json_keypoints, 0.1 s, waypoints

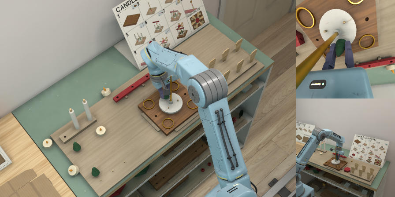R 548 -110 85, -30 6 -95, 17 99 0, 22. Base. Camera -111 452 1400, 44 -32 -84, -65 -76 -5
{"arm": {"points": [584.4, -116.6, 199.6, 544.8, -130.8, 85.2, 552.1, -89.0, 85.3]}, "base": [0.0, 0.0, 0.000]}

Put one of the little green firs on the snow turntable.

{"arm": {"points": [584.2, -116.2, 199.7, 543.6, -137.3, 85.3, 553.2, -82.5, 85.3]}, "base": [0.0, 0.1, 0.000]}
